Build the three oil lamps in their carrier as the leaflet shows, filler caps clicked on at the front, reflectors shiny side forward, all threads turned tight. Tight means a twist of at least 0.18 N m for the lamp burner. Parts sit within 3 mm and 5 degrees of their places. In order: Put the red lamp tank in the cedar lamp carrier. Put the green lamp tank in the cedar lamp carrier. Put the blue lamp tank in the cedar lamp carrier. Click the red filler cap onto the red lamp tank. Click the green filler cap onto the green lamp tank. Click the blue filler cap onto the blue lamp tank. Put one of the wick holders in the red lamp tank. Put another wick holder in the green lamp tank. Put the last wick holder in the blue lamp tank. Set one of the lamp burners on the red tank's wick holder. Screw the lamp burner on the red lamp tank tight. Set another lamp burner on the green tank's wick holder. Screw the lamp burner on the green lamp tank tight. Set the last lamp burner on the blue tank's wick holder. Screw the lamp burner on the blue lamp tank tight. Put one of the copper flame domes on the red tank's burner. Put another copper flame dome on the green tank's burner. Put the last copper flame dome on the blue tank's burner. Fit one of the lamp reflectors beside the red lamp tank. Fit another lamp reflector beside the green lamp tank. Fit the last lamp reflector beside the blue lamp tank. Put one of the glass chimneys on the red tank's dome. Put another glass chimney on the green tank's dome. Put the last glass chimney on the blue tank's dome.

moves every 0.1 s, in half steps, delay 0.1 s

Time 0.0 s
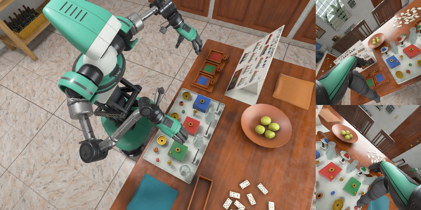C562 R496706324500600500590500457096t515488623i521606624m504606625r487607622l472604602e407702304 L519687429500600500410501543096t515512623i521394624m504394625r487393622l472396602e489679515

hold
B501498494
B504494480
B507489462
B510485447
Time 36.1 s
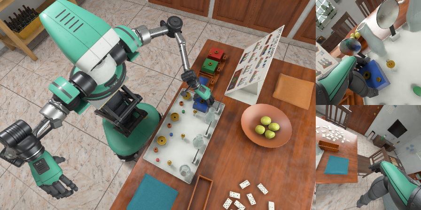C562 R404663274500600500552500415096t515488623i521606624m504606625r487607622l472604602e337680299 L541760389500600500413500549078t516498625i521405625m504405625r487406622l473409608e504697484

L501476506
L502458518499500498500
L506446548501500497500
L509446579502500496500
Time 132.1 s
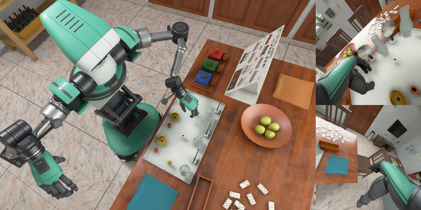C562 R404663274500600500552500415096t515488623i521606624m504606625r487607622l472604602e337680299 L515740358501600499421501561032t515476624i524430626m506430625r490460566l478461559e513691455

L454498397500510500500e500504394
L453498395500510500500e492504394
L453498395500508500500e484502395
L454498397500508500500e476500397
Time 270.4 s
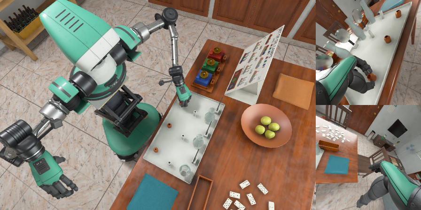C562 R404663274500600500552500415096t515488623i521606624m504606625r487607622l472604602e336679299 L510765393500600500459500591023t515475625i524436626m506439626r490460566l479461560e497691496

Li500507499
Lt500493499i500503499m500504499
Lt501487498i499503499m500506499r500500497l500499498
Lt501490499i499501499m500505499l501500497
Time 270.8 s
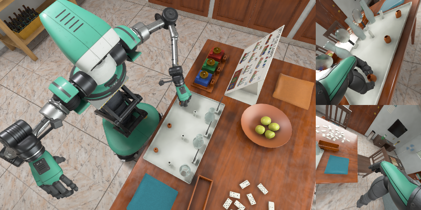C562 R404663274500600500552500415096t515488623i521606624m504606625r487607622l472604602e336679299 L510765393500600500459500591020t514475625i524441626m507440626r490460566l479461559e497691496

Lt501489498i499503499l501500497
Lt501490498r500500497l501500498
L500498500l500500498
L500496500r499500497l500500498
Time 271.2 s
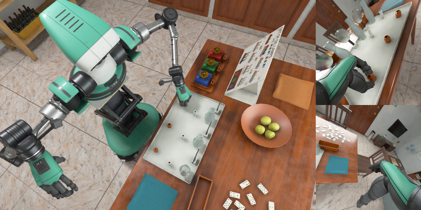C562 R404663274500600500552500415096t515488623i521606624m504606625r487607622l472604602e336679299 L510765393500600500459500591019t515474625i524440626m507440626r491460562l479461556e497691496

L500492500
L502474503m499506497r500499498l500499498
L505456511
L517438534500494500500
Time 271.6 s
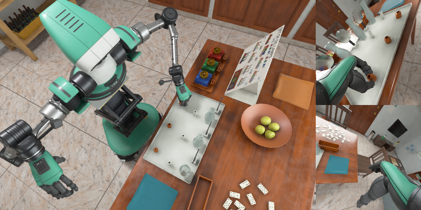C562 R404663274500600500552500415096t515488623i521606624m504606625r487607622l472604602e336679299 L510761393500600500459500591019t515474625i524440626m506440626r490459559l479460554e495690498

L528432560500490500500r499499499l500499499
L539442582500488500500
L542460594500486500500t501489497i499505498r500499498l500499499
L547474601500484500500t501488497m500507497r500499498l500499499e421498552
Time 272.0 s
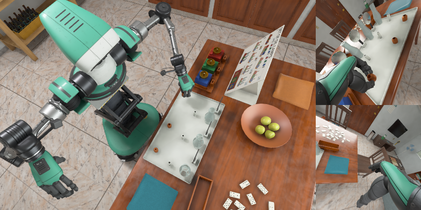C562 R404663274500600500552500415096t515488623i521606624m504606625r487607622l472604602e336679299 L516750403501600500454500589019t515474625i524440626m506441626r490458558l478459553e486688507

L549480601501484502500t501487497l500499499e423502546
L553480599501484502500t500488497r500499499
L555482600501484502500
L559480598500484500500
